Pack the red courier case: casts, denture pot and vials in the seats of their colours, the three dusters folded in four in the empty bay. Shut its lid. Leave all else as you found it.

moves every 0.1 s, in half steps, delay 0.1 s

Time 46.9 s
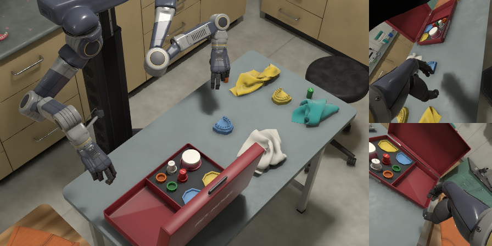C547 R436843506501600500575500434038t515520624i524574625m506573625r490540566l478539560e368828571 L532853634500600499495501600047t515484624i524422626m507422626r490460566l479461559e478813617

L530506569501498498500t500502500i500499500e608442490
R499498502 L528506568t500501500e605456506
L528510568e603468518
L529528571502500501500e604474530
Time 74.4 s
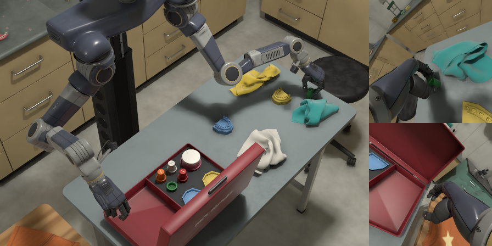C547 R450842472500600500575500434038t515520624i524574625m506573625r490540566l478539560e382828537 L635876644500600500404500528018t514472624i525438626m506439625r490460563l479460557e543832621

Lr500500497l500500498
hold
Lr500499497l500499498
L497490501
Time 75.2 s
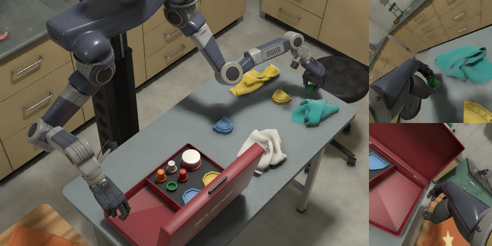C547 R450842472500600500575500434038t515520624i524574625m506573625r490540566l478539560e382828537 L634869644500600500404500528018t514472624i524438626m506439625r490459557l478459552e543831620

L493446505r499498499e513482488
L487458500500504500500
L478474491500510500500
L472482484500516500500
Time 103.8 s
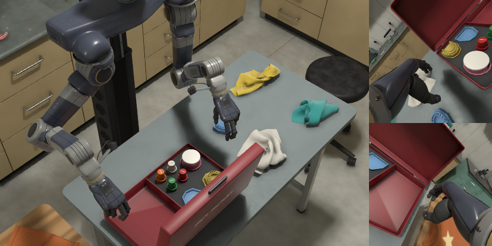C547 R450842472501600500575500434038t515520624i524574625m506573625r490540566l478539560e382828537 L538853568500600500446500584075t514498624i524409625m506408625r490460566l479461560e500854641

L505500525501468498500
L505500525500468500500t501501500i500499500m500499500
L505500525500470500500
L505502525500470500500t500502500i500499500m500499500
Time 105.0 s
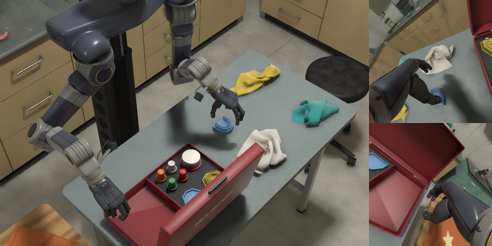C547 R450842472501600500575500434038t515520624i524574625m506573625r490540566l478539560e382828537 L541854583500600500403500525081t515502624i524405626m506405625r490460566l479461560e498854646

L499504524500466500500m500499500
L500504522500468500500t500501500m500499500
L501504521500470500500m500499500
L502504519500474500500e492502489
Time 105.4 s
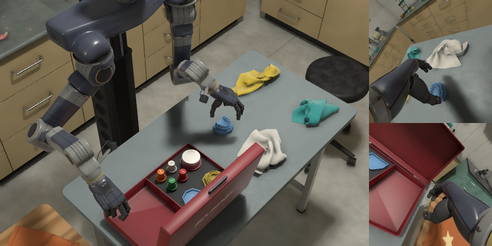C547 R450842472501600500575500434038t515520624i524574625m506573625r490540566l478539560e382828537 L541855588500600499400500500083t515503624i524404626m507404625r490460566l479461560e498854645

L500504518500476500500i499499500m500499500e478500486
L499504515502478501500e468498484
L499504515500480500500i500499500e466496483
L499504515500478500500t500501500m500499500e465496485
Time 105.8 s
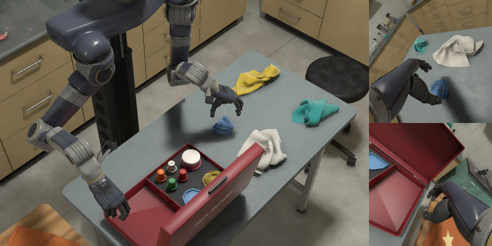C547 R450842472501600500575500434038t515520624i524574625m506573625r490540566l478539560e382828536 L541856591500600500402500481085t515503624i523403625m507403625r490460566l479461560e494854643

L500506518500472500500e461494480
L499508520500468500500t500501500i500499500m500499500e458492477
L498510521502468501500e459490475
L499508520502466501500t500501500i500499500m500499500e462488474
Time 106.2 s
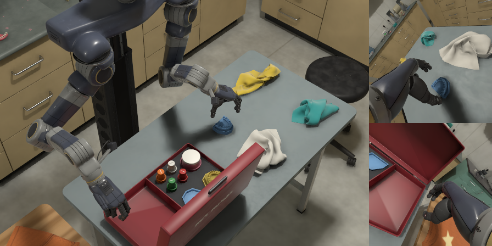C547 R450842472500600500575500434038t515520624i524574625m506573625r490540566l478539560e382828536 L541857594500600499408500461086t515504624i524402625m507403625r490460566l479461560e486853639

L498510517500466500500e465486471
L499510515500466500500t500501500i500499500m500498500e468488470
L500510513500466500500m500499500e472486468
L500512509500468500500e473484469
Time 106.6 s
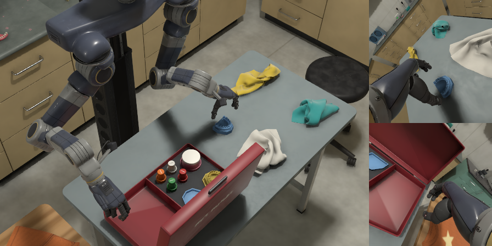C547 R450842472501600500575500434038t515520624i524574625m506573625r490540566l478539560e382828537 L540860598500600500421500439089t515505624i524401625m507401625r490460566l479461560e478850633

L501520507500476500500e475486478
L500528504500484500500e477488488
L500530504501488498500e480492495
L499526502500490500500e485494495
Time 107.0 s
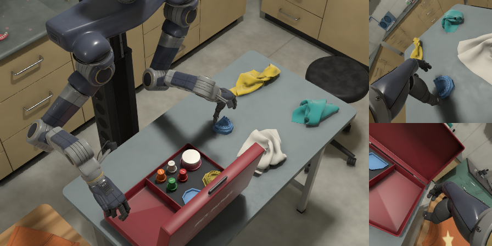C547 R450842472500600500575500434038t515520624i524574625m506573625r490540566l478539560e382828537 L541864599500600500434500425090t515506624i524401625m507401625r490460566l479461560e473847628

L499516502500494500500e493496496
hold
hold
hold
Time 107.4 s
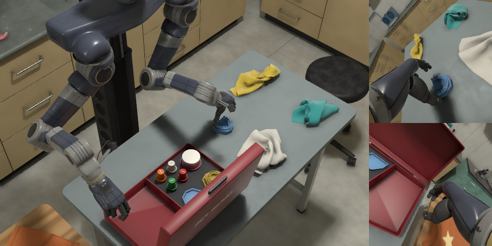C547 R450842472500600500575500434038t515520624i524574625m506573625r490540566l478539560e382828536 L541868599500600500438500422090t515506624i524401625m507401625r490460566l479461560e471846628

L499510502i500501500e496498500
L499522502t500498500m500501500e490496502
L499530502t500499500i500501500e483494503
L499532502t500499500e479492501
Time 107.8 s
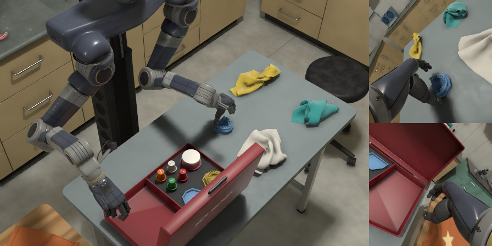C547 R450842472501600500575500434038t515520624i524574625m506573625r490540566l478539560e382828536 L541871599500600500438500422088t515504624i524402625m507401625r490460566l479461560e470846628

L499530502i500501500m500501500e482492500
L499526502e487494500
L501514503e492496498
hold
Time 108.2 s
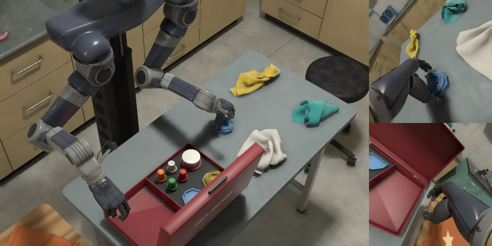C547 R450842472501600500575500434038t515520624i524574625m506573625r490540566l478539560e382828536 L540877598500600500437500422086t515504624i524403626m507402625r490460566l479461560e466844628

hold
Lt500495500i500504500m500504500
L498500504t500487500i500512500m500512500
Lt500488500i500511500m500512500
Lt500488500i500511500m500512500
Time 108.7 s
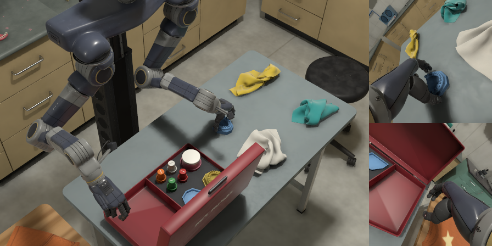C547 R450842472501600500575500434038t515520624i524574625m506573625r490540566l478539560e382828536 L540877599500600500437500422075t515498624i524408626m507407625r490460566l479461560e466844628

Lt500499500i500499500m499500500
Lt501492500i500503500m500504500r500500499l500500499
Lt501491500r500500497l500500497
Lt501489500i499505500m500506500
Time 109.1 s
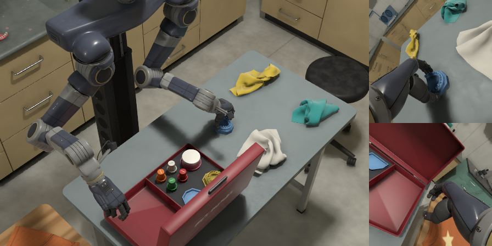C547 R450842472501600500575500434038t515520624i524574625m506573625r490540566l478539560e382828536 L540877599500600500437500422062t515492624i524415626m506414625r490460565l478461559e466844628

Lt501488499i499506500m500507499r500500497l501500497
Lt500487499m500507499r500500497l501499498
Lt500485499i500506500m500508499l501499498
L501500503t500484499i500507500m500509499r500499498l500499498
L501488503t501483498i500508499m500510498r500499498l500500498e489490486
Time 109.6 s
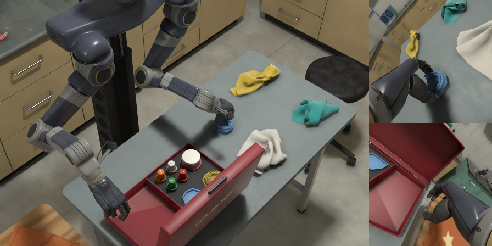C547 R450842472501600500575500434038t515520624i524574625m506573625r490540566l478539560e382828536 L540877599500600500437501422060t515491624i524416626m506415625r490460561l479460555e466844628

L499476502t501481498i499508499m500511498r500499498l500499498e480480474
L499466502e486482475
L499460502500502500500t501479497i499509499m499512498r500499498l500499498e502496487
L500462500500514500500e508506506
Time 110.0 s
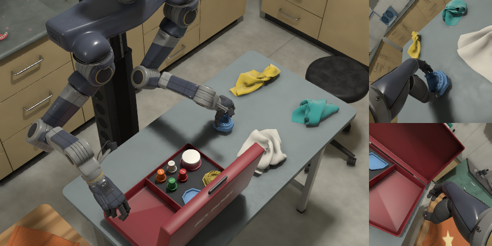C547 R450842472500600500575500434038t515520624i524574625m506573625r490540566l478539560e382828536 L540872598500600500437500422059t515490624i524417625m506415625r490459558l479459553e463841624

L500468496500528500500
L497470492498534499500r499499499
L496470489498534499500
L496472487500534500500
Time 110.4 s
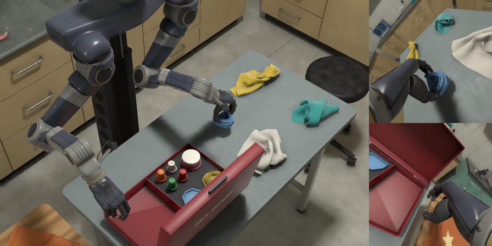C547 R450842472500600500575500434038t515520624i524574625m506573625r490540566l478539560e382828537 L540865597500600500423500436059t515490624i524417625m506415625r490458557l478458551e464843627

L495474484500534500500
L497474485500534500500
L497476485500534500500
L496478482500534500500
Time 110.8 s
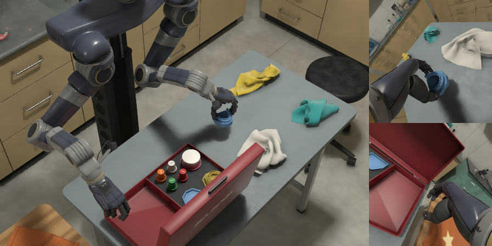C547 R450842472501600500575500434038t515520624i524574625m506573625r490540566l478539560e382828537 L539859593500600500409500459059t515490624i524417625m506415625r490458557l478458551e465845630

L494480481498532499500
L494486481498532499500
L493490478500534500500
L492490476500534500500
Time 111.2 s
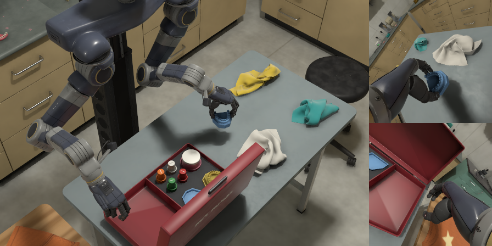C547 R450842472501600500575500434038t515520624i524574625m506573625r490540566l478539560e382828537 L538855588500600500401500483059t515490624i524417625m506415625r490458557l478458551e467846633

L492490476499534502500e502502501
L491492473497534501500
L489492472498534499500
L490490470500534500500e515508501
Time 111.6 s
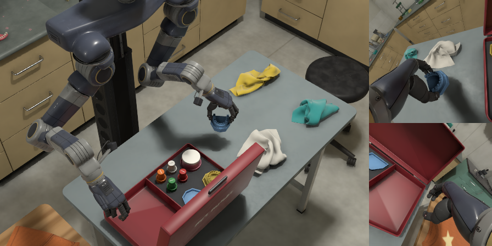C547 R450842472501600500575500434038t515520624i524574625m506573625r490540566l478539560e382828537 L536854582500600500400500509059t515490624i524417625m506415625r490458557l478458551e468847634

L490490470500534500500e525510499
L490494470500534500500e527510500
L490494470498532499500e516506495
L489492470497532501500e505500489
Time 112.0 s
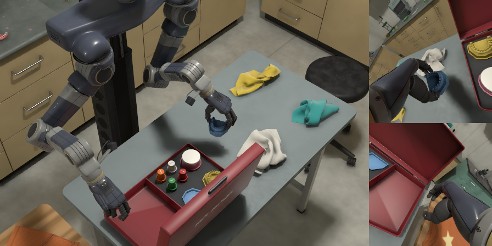C547 R450842472500600500575500434038t515520624i524574625m506573625r490540566l478539560e382828537 L534852574500600501406500535059t515490624i524417625m506415625r490458557l478458551e473849634

L489492470499534502500e501496485
L488492467500534500500e497496483
L488494467498534499500e498496481
L488494467498534499500e501494480
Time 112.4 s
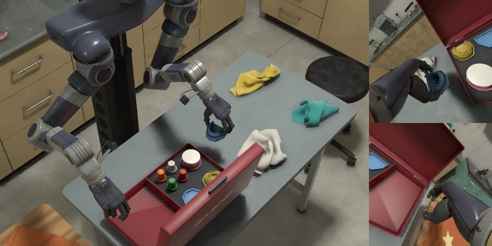C547 R450842472501600500575500434038t515520624i524574625m506573625r490540566l478539560e382828537 L531851567500600501418500558059t515490624i524417625m506415625r490458557l478458551e473848631

L489494470500534500500e500492478
L489494468499534502500
L488496467497534501500
L487496469498534499500
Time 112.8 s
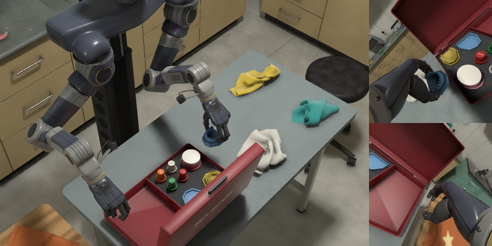C547 R450842472500600500575500434038t515520624i524574625m506573625r490540566l478539560e382828537 L529850559500600500436500577059t515490624i524417625m506415625r490458557l478458551e473847625

L487496469498534499500
L485496468499532502500
L483498467499532502500
L484500465498532499500
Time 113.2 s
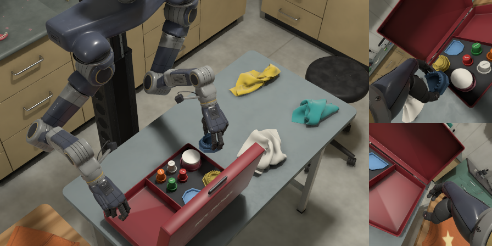C547 R450842472501600500575500434038t515520624i524574625m506573625r490540566l478539560e382828537 L526850551500600500458500591059t515490624i524417625m506415625r490458557l478458551e474845620

L482498464498532499500
L481498466500532500500e500484469
L480498465500532500500
L478498464497532501500
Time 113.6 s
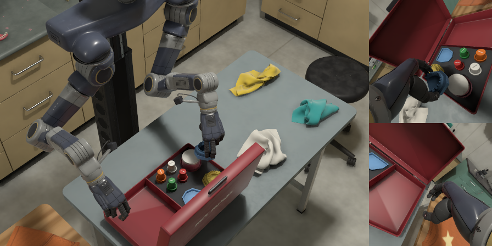C547 R450842472501600500575500434038t515520624i524574625m506573625r490540566l478539560e382828537 L522850543500600501482500598059t515490624i524417625m506415625r490458557l478458551e475842614

L480498465497532501500
L480498465500534500500
L480500465500532500500
L481500463500532500500
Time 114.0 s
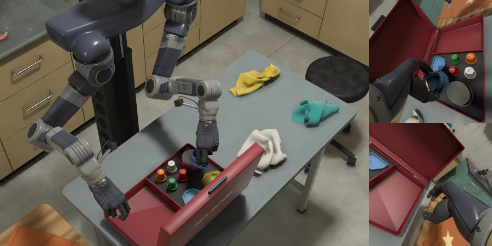C547 R450842472501600500575500434038t515520624i524574625m506573625r490540566l478539560e382828537 L517850534500600500507500600059t515490624i524417625m506415625r490458557l478458551e477839608

L481500463499532502500
L482498464497532501500
L484498465498532499500e512474468
L484500465500532500500e514470464
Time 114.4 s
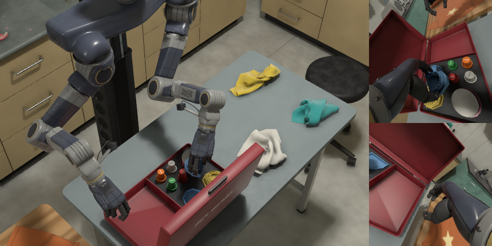C547 R450842472500600500575500434038t515520624i524574625m506573625r490540566l478539560e382828537 L513850525500600500532500595059t515490624i524417625m506415625r490458557l478458551e481835601

L486500466499532502500e520472465
L489500465497532501500e523472467
L491500464498532499500
L501508458498526499500
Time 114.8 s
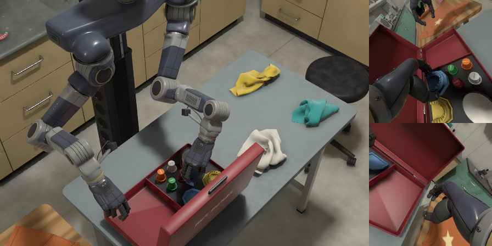C547 R450842472501600500575500434038t515520624i524574625m506573625r490540566l478539560e382828537 L510851517500600500554500584059t515490624i524417625m506415625r490458557l478458551e484829594

L513518453499518502500
L516524454499514502500
L516528463498514499500
L510532480
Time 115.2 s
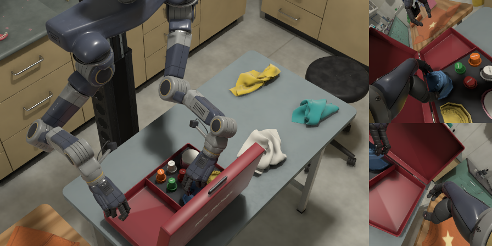C547 R450842472500600500575500434038t515520624i524574625m506573625r490540566l478539560e382828537 L513856506500600501566500575059t515490624i524417625m506415625r490458557l478458551e493821587

L504534497
L500530504
L498524504i499510500m501513498r500499499
L498514504
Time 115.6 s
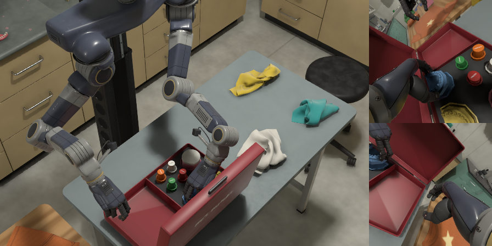C547 R450842472501600500575500434038t515520624i524574625m506573625r490540566l478539560e382828537 L514863505500600500568500574059t515490624i524417625m506415625r490458557l478458551e496821587

hold
L501496503
hold
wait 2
L498502504
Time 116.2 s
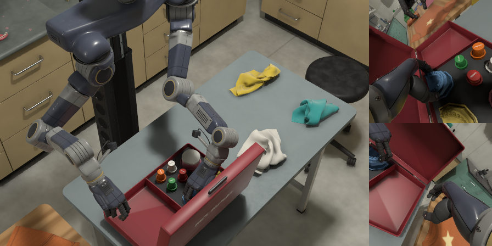C547 R450842472501600500575500434038t515520624i524574625m506573625r490540566l478539560e382828537 L514864505500600500568500574059t514490624i524417626m506415626r490457556l478458551e496821587

L498508504500502500500
L498512504
L498512504
L498512504
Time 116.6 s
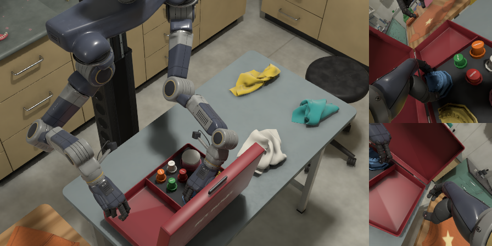C547 R450842472501600500575500434038t515520624i524574625m506573625r490540566l478539560e382828537 L513867505500600500568500573059t514490624i524417626m506415626r490457556l478458551e496822587

L498512504
L500510504
L501508503
hold
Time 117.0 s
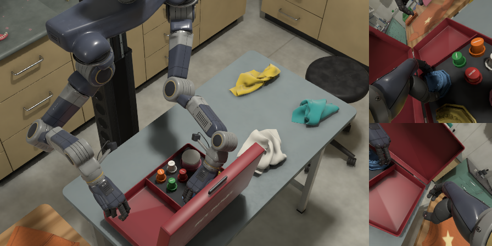C547 R450842472501600500575500434038t515520624i524574625m506573625r490540566l478539560e382828537 L513869505500600500568500573059t514490624i524417626m506415626r490457556l478458551e497823588

hold
L498502504t501484498i499507499m500510498
Lt500495500i500502500m500503500
Lt500501500i500499500m500499500
Lt500502500i500498500m500497500
Lt500503500i500496500m500496500
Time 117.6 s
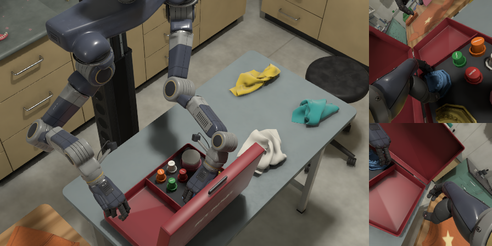C547 R450842472501600500575500434038t515520624i524574625m506573625r490540566l478539560e382828537 L513870505500600500568500573062t514492624i524416626m506414625r490457556l478458551e497823588

Lt500503500i500495500m500495500
Lt501504500i500495500r500502503l501502502
Lm500499500r500503504l501503503
Li500499500m500501500r500500505l500502505
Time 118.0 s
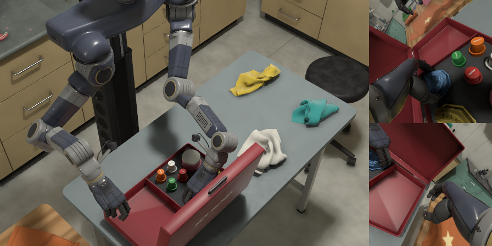C547 R450842472501600500575500434038t515520624i524574625m506573625r490540566l478539560e382828537 L513870505500600500568500573071t515496624i524411626m506409625r490458558l479460552e497823588

Lt501500500r500500503
Lt500499500i500501500r500500502l500500503
Lr500500502
Lr500500502l501500502
L501496503r500500502
L501486503r500500502l500500502
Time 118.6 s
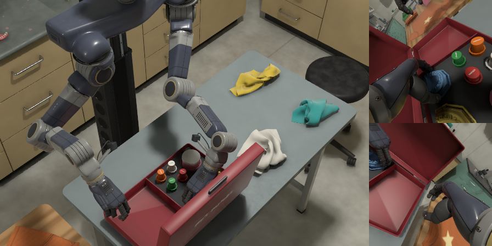C547 R450842472501600500575500434038t515520624i524574625m506573625r490540566l478539560e382828537 L513870505500600500568500573070t515496624i524411626m506410625r490459563l478461558e497823588

L501476503
L498468504r500501501l500500501
L497462505r500501501
L495454520500494500500e478500500
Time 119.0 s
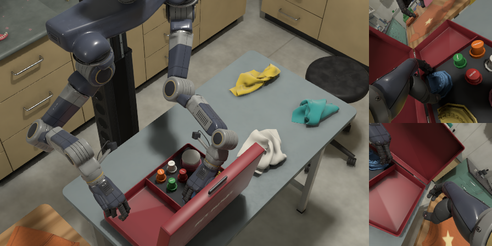C547 R450842472500600500575500434038t515520624i524574625m506573625r490540566l478539560e382828537 L513866505500600500568500573070t515496624i524411626m506410625r490459565l478461560e496822587

L492448534500486500500
L489450544500484500500
L490458542502486501500
L494476526502490501500
